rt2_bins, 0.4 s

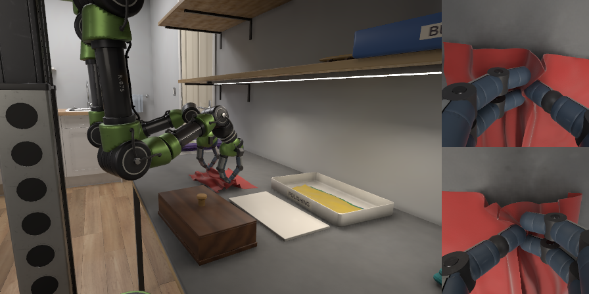R 473 -84 837, -1 0 -100, -100 0 1, 0, tips 0 0 142, 12 13 143, -12 11 146. L 459 100 837, -1 0 -100, 100 0 -1, 0, tips 0 16 143, 12 4 143, -12 2 145. Base. Camera 11 -918 1147, 44 87 -20, 89 -45 1

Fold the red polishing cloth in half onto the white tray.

0 128 128 129 128 127 128 255 128 128 128 128 128 128 128 128 128 128 128 130 128 127 128 255 128 128 128 128 128 128 128 128 128 128 128 128
